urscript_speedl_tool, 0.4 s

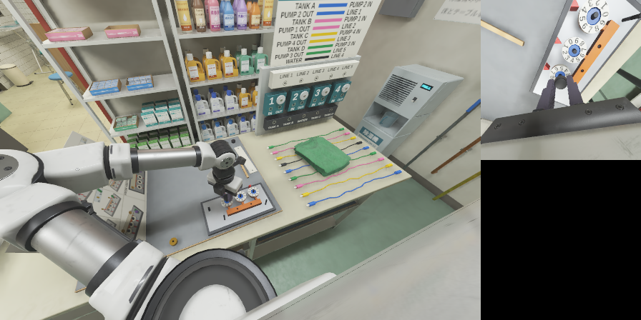R -52 539 313, 0 100 -1, 88 0 -47, 23. Base. Camera 631, 0 73 68, 100 0 0

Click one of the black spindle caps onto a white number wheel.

speedl(in_tool([0.002, -0.001, 0.019, -0.01, 0.00, 0.01]), a=5)
rq_move(224)
set_base([0.000, 0.000, 0.000])
